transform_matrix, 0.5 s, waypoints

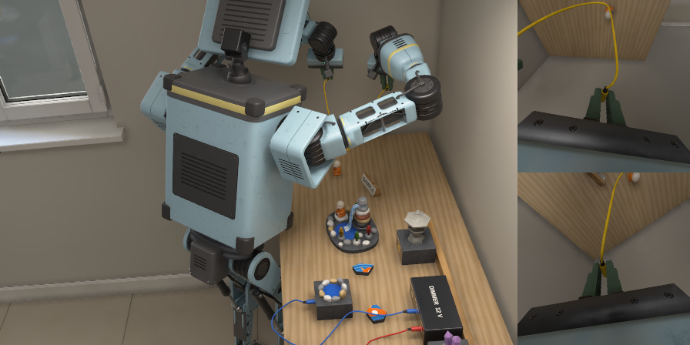R 544 -225 335, 30 7 -95, -21 98 1, 11. L 440 -58 386, 42 20 -89, -42 91 0, 11. Base. Camera -1128 -1061 1398, 60 52 -60, 59 -80 -10
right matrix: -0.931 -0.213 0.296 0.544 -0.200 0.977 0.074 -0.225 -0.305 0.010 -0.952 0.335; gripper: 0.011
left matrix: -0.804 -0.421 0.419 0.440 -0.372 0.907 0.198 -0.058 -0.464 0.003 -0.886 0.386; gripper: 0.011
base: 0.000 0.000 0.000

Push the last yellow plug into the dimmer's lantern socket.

right matrix: -0.917 -0.263 0.300 0.533 -0.250 0.965 0.083 -0.226 -0.311 0.001 -0.950 0.387; gripper: 0.000
left matrix: -0.804 -0.421 0.420 0.440 -0.372 0.907 0.198 -0.058 -0.464 0.003 -0.886 0.386; gripper: 0.000
